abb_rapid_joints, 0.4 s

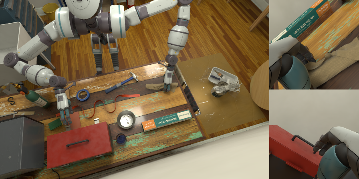R joints 82 62 -60 131 10 -58 68, 732 -185 213, 56 10 -82, 81 15 57, 90, tips 21 2 153, 30 113 155, 5 113 155. L joints 53 113 -69 125 13 -11 81, 439 565 24, 3 0 -100, -100 8 -3, 72, tips 21 -12 153, 30 -104 154, 6 -106 154. Torso joints 387. Base. Camera 1040 237 1192, -44 4 -90, 7 100 0
T_ROB_R: MoveAbsJ [81.6,62.3,-59.5,131.0,10.3,-57.7,68.4], vmax, fine, tool0;
T_ROB_R: g_MoveTo 90.2;
T_ROB_R: Set_thumb [21.0,2.4,153.5];
T_ROB_R: Set_index [29.8,112.9,154.6];
T_ROB_R: Set_middle [5.5,112.9,154.8];
T_ROB_L: MoveAbsJ [53.1,112.7,-69.1,125.2,13.5,-10.9,81.0], vmax, fine, tool0;
T_ROB_L: g_MoveTo 72.3;
T_ROB_L: Set_thumb [21.3,-12.1,153.0];
T_ROB_L: Set_index [29.9,-103.8,154.2];
T_ROB_L: Set_middle [6.0,-105.8,154.4];
Set_torso [387.0];
Set_base [0.0,0.0,0.0];

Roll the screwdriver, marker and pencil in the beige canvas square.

T_ROB_R: g_MoveTo 90.3;
T_ROB_R: Set_index [29.8,113.2,154.6];
T_ROB_R: Set_middle [5.5,113.1,154.8];
T_ROB_L: g_MoveTo 58.6;
T_ROB_L: Set_thumb [21.4,-18.7,153.0];
T_ROB_L: Set_index [29.9,-95.4,154.2];
T_ROB_L: Set_middle [6.0,-97.9,154.4];
Set_base [0.1,-0.1,0.0];
